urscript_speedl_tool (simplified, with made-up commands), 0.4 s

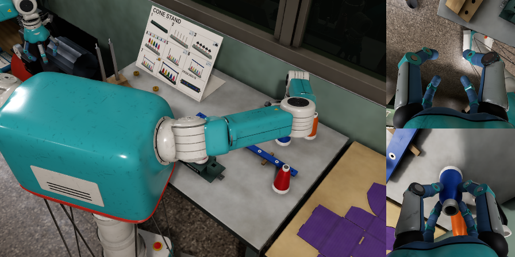R 350 1024 995, 0 100 -1, 66 1 75, 38, tips 0 -25 123, 24 0 123, 0 26 123, -25 0 124. L -554 791 1131, 0 100 1, 92 0 40, 58, tips 0 35 123, 35 0 123, 0 -36 123, -36 0 123. Base. Camera 1116, -1 72 69, 100 1 0

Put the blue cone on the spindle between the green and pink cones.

right: speedl(in_tool([0.000, 0.000, 0.000, 0.00, 0.00, 0.00]), a=5)
right: rq_move(218)
right: set_thumb([0.000, 0.068, -0.043])
right: set_index([-0.096, 0.000, -0.073])
right: set_middle([0.000, -0.091, -0.068])
right: set_ring([0.098, 0.000, -0.074])
left: speedl(in_tool([0.000, 0.000, 0.000, 0.00, 0.00, 0.00]), a=5)
left: rq_move(138)
left: set_thumb([0.000, 0.000, 0.000])
left: set_index([0.000, 0.000, 0.000])
left: set_middle([0.000, 0.000, 0.000])
left: set_ring([0.000, 0.000, 0.000])
set_base([0.000, 0.000, 0.000])
